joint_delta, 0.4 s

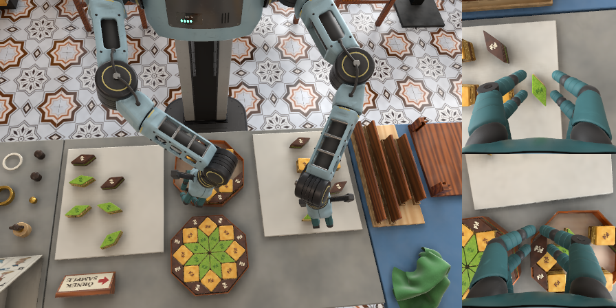R joints 80 1 -103 58 -102 94 65, 510 -64 845, -4 -39 -92, -99 10 0, 4, tips 19 -12 128, 19 8 127, -19 20 131, -19 -21 131. L joints 79 31 -102 59 -110 81 30, 589 324 835, 3 39 -92, 100 -7 0, 37, tips 19 27 131, 19 -27 131, -19 -27 131, -19 27 131. Torso joints 706. Base. Camera 823 -18 1808, -40 8 -91, 7 100 6

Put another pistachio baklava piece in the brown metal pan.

R493500496499497494502499t500500500i500500500m500488495r500513496 L492492500483500493499501t500500500i500500500m500500500r500500500 B500500500
